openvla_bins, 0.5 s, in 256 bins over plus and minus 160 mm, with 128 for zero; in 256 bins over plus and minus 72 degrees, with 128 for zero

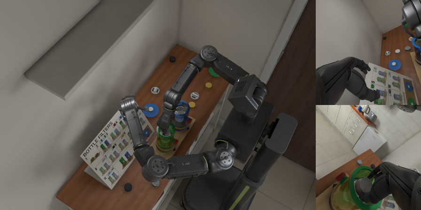R 43 134 1701, -1 53 85, -42 77 -49, 24, tips 12 14 104, 13 63 105, 6 38 52, -8 34 48, -18 34 43. L -126 16 1605, -1 53 85, 11 84 -52, 55, tips 13 -5 105, 20 -73 106, 5 -72 105, -8 -34 56, -18 -33 50. Base. Camera 1704, 0 -53 -85

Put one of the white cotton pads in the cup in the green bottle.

128 128 128 128 128 128 91 127 118 129 127 139 130 128 128 128 128 127 128 128 127 128 128 128 128 128 128 128 174 128 128 128 128 128 128 128 128 128 128 128 128 128 128 128 128 128 128
